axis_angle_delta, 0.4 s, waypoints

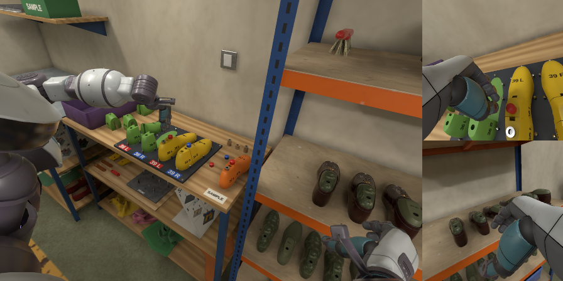R 689 -282 1082, 39 58 -71, 91 -38 19, 80, tips 21 8 153, 30 108 155, 6 108 154. L 569 486 997, 0 0 -100, -62 -78 0, 0, tips 21 -50 152, 30 -68 155, 6 -67 154. Base. Camera 268 -335 1514, 47 68 -57, 84 -54 4

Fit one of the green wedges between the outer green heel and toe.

right position: 0.0 0.1 0.0; rotation: -0.91 0.28 -0.30 0.1; gripper: 8.0; thumb: 0.0 0.0 0.0; index: 0.0 0.0 0.0; middle: 0.0 0.0 0.0
left position: -3.4 7.2 0.0; rotation: -0.25 -0.29 -0.92 6.8; gripper: 0.7; thumb: 0.1 0.4 0.1; index: -0.1 -0.2 -0.1; middle: 0.0 -0.4 0.1
base: 0.0 0.0 0.0
